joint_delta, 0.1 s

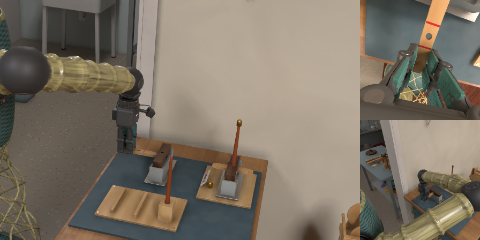R joints 110 12 70 110 104 69 78, 579 159 85, 0 0 -100, 24 -97 0, 19. Torso joints 567. Camera 1367 -1217 959, -36 82 -43, 89 44 8

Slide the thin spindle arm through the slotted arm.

R498498500487502502490490
